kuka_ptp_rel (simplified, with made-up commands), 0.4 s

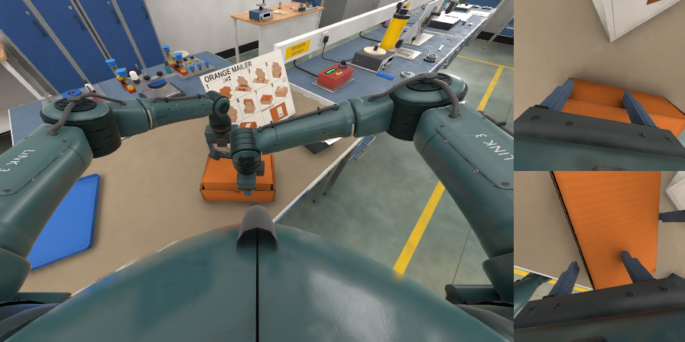R joints 88 9 -109 99 69 -72 8, 427 26 898, 26 0 -97, 97 -3 26, 78. L joints 81 16 -103 57 92 -72 41, 575 115 865, 0 -2 -100, -1 -100 2, 90. Torso joints 438. Base. Head 0 52. Camera 104 0 1359, 62 0 -79, 0 -100 0

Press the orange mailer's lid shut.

R: PTP_REL {A1 -2.20, A2 -0.37, A3 -1.39, A4 -1.06, A5 -2.36, A6 1.34, A7 0.59}
R: GRIP(77.9)
L: PTP_REL {A1 -0.03, A2 0.03, A3 -0.03, A4 0.12, A5 -0.07, A6 0.07, A7 0.10}
